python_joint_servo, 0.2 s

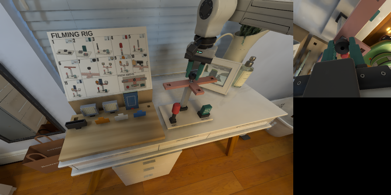R joints 29 101 -96 57 -78 91 -125, 946 32 988, 0 0 -100, -47 -89 0, 30. Torso joints 329. Base. Head 4 44. Camera 524 200 1254, 71 5 -70, 7 -100 0
arm.servo_j([0.508, 1.765, -1.673, 0.997, -1.354, 1.591, -2.177])
arm.gripper.move(0.030)
torso.move(0.329)
base.move(0.000, 0.000, 0.000)
head.move(0.067, 0.772)

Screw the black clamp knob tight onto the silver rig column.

arm.servo_j([0.511, 1.751, -1.680, 1.005, -1.362, 1.576, -2.171])
arm.gripper.move(0.018)
head.move(0.068, 0.772)
